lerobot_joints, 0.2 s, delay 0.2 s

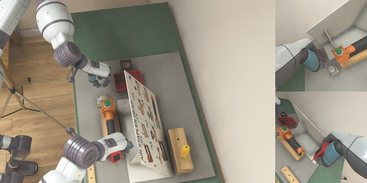R joints 134 50 -70 109 86 -79 29, 732 -127 271, 0 1 -100, 84 54 1, 35, tips 23 28 153, 30 84 155, 6 84 154. L joints -9 120 59 132 74 -77 84, 639 231 172, 1 -1 -100, -98 -22 -1, 0, tips 21 -42 154, 24 -71 155, 9 -54 84. Torso joints 273. Base. Camera 816 -545 1465, -1 50 -87, 100 4 2
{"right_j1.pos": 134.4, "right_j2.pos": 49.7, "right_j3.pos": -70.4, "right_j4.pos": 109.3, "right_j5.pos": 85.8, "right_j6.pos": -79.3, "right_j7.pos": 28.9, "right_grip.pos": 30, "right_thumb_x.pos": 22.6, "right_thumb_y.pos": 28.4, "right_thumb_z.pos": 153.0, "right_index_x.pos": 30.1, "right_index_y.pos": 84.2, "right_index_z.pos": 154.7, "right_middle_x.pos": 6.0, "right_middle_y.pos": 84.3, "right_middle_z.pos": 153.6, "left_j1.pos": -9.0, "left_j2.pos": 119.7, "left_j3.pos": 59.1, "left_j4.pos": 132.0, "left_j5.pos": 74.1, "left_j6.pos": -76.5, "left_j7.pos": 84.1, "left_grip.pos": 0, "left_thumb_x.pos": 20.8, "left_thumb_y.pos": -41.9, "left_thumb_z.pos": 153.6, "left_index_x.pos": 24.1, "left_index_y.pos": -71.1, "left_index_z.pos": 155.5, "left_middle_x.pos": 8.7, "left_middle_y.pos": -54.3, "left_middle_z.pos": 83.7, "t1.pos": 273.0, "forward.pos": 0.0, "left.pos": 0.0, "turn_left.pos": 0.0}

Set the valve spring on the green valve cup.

{"right_j1.pos": 134.6, "right_j2.pos": 49.6, "right_j3.pos": -70.4, "right_j4.pos": 109.3, "right_j5.pos": 85.9, "right_j6.pos": -79.5, "right_j7.pos": 28.9, "right_grip.pos": 17, "right_thumb_x.pos": 25.8, "right_thumb_y.pos": 66.4, "right_thumb_z.pos": 140.0, "right_index_x.pos": 29.5, "right_index_y.pos": 60.2, "right_index_z.pos": 146.7, "right_middle_x.pos": 6.5, "right_middle_y.pos": 70.9, "right_middle_z.pos": 148.1, "left_j1.pos": -9.3, "left_j2.pos": 130.1, "left_j3.pos": 62.5, "left_j4.pos": 126.7, "left_j5.pos": 79.0, "left_j6.pos": -76.7, "left_j7.pos": 88.1, "left_grip.pos": 0, "left_thumb_x.pos": 22.8, "left_thumb_y.pos": -49.0, "left_thumb_z.pos": 151.6, "left_index_x.pos": 25.1, "left_index_y.pos": -64.3, "left_index_z.pos": 153.5, "left_middle_x.pos": 8.7, "left_middle_y.pos": -55.3, "left_middle_z.pos": 82.7, "t1.pos": 272.2, "forward.pos": 0.1, "left.pos": 0.0, "turn_left.pos": 0.0}
